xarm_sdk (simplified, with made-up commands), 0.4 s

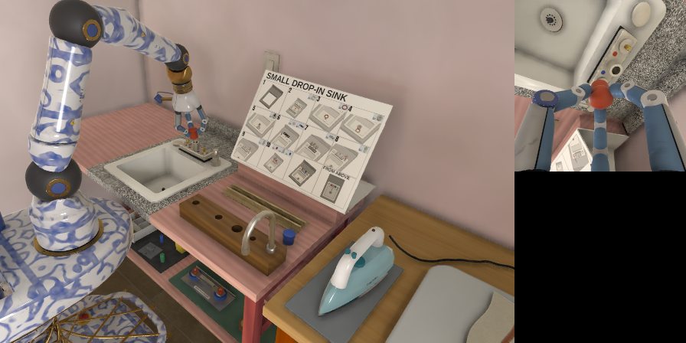R 521 60 848, 22 2 -97, 97 1 22, 26, tips 0 -20 146, 19 11 146, -18 11 145. Base. Camera -183 -779 1340, 68 53 -51, 65 -76 6
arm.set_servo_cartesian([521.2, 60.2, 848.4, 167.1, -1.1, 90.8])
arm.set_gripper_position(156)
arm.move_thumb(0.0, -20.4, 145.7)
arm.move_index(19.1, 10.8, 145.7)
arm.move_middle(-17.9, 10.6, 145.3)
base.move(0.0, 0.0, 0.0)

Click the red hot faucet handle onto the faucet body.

arm.set_servo_cartesian([553.5, 125.8, 832.7, 172.8, 0.4, 103.2])
arm.set_gripper_position(68)
arm.move_thumb(0.0, 1.9, 133.5)
arm.move_index(-7.8, -5.4, 128.3)
arm.move_middle(7.5, -4.4, 128.8)
